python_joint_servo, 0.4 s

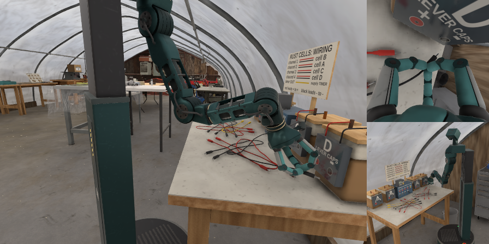R joints 67 21 88 31 -89 62, 334 -477 53, 16 -60 -78, -73 -60 32, 2, tips 0 -11 136, 6 3 133, -10 6 136. Torso joints 671. Base. Camera -233 -694 327, 52 81 -25, 84 -53 2
arm.servo_j([1.161, 0.372, 1.543, 0.541, -1.557, 1.078])
arm.gripper.move(0.002)
arm.move_thumb(0.000, -0.011, 0.136)
arm.move_index(0.006, 0.003, 0.133)
arm.move_middle(-0.010, 0.006, 0.136)
torso.move(0.671)
base.move(0.000, 0.000, 0.000)

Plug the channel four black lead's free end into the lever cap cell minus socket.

arm.servo_j([1.288, 0.357, 1.610, 0.611, -1.792, 0.590])
arm.gripper.move(0.000)
arm.move_thumb(0.000, -0.004, 0.132)
arm.move_index(0.002, 0.000, 0.130)
arm.move_middle(-0.001, 0.001, 0.130)
